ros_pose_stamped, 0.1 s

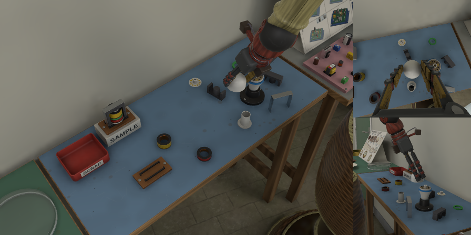R 491 102 133, 44 -13 -89, -26 -96 1, 55. Camera 2 758 927, 49 -41 -77, -68 -74 -3
pose: {position: {x: 0.4910, y: 0.1017, z: 0.1331}, orientation: {x: 0.963, y: -0.129, z: 0.233, w: 0.036}}
gripper: {position: 0.0550}

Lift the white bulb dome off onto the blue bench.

pose: {position: {x: 0.4976, y: 0.1470, z: 0.1084}, orientation: {x: 0.969, y: -0.088, z: 0.231, w: 0.018}}
gripper: {position: 0.0416}
